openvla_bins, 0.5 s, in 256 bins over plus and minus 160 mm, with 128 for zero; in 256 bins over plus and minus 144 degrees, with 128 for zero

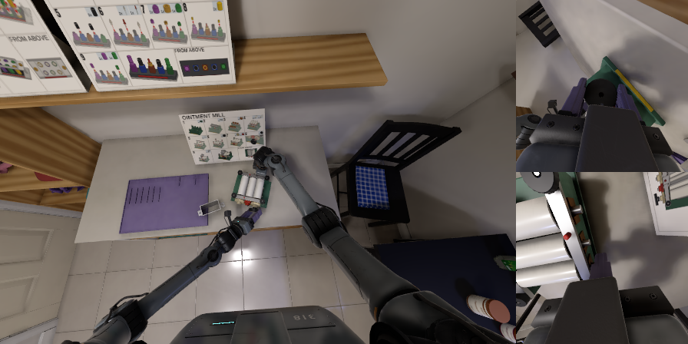R 23 8 926, 0 35 94, 22 -91 35, 0. L -17 200 858, 58 -43 69, -74 7 67, 54. Base. Camera 942, 0 -36 -93

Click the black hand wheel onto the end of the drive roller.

129 125 129 128 128 128 0 126 139 121 128 129 129 120 128 128 128
